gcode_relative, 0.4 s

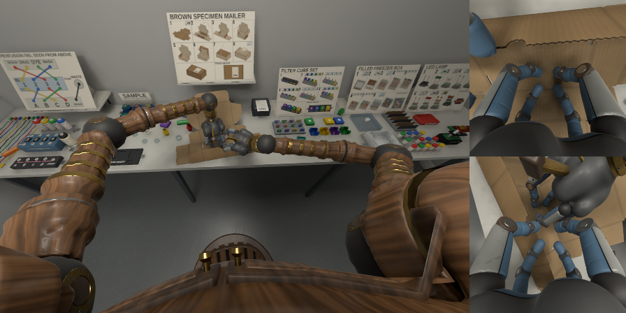R 664 -63 92, 64 46 -61, 58 -81 0, 47, tips 0 -34 179, 32 0 178, 0 33 178, -20 -1 173. L 732 21 21, -2 -1 -100, -70 71 1, 37, tips 0 28 179, 28 0 179, 0 -29 179, -29 0 179. Base. Head -8 56. Camera 103 -11 763, 56 -8 -83, -14 -99 0

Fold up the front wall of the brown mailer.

T1 G91 G1 X1.8 Y1.5 Z3.5 A0.0 B0.0 C0.0 S50.5
T1 M100 (ring) -13.6 0.5 1.4
T2 G91 G1 X4.9 Y-1.2 Z13.9 A-0.2 B-1.6 C-0.1 S47.6
T2 M100 (ring) 1.4 0.7 0.3
